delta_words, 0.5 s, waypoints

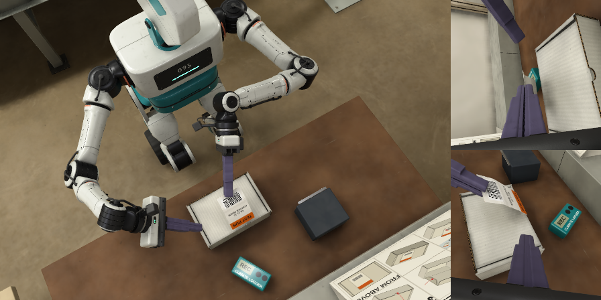R -146 1192 213, 73 68 1, 1 0 -100, 0. L -54 1175 311, 0 43 -90, -23 88 41, 0. Base. Camera 1330, -5 93 35, 100 5 0

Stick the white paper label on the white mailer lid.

R tipaway 0 open 1 L left 26 down 4 near 13 tipaway 0 close 1 B500500500
